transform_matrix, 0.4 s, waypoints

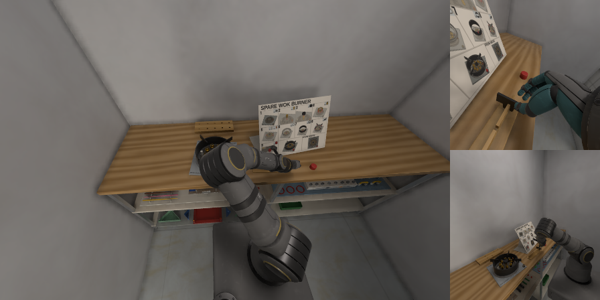R 424 -202 63, 45 -14 -88, -13 -99 9, 14, tips 13 26 104, 20 52 105, 5 53 105. Base. Camera 16 153 693, 65 -5 -76, -7 -100 0
matrix: 0.882 -0.128 0.453 0.424 -0.073 -0.988 -0.137 -0.202 0.465 0.088 -0.881 0.063; gripper: 0.014; thumb: 0.013 0.026 0.104; index: 0.020 0.052 0.105; middle: 0.005 0.053 0.105
base: 0.000 0.000 0.000

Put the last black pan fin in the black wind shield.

matrix: 0.883 -0.125 0.453 0.424 -0.070 -0.988 -0.135 -0.202 0.465 0.087 -0.881 0.044; thumb: 0.013 0.025 0.104
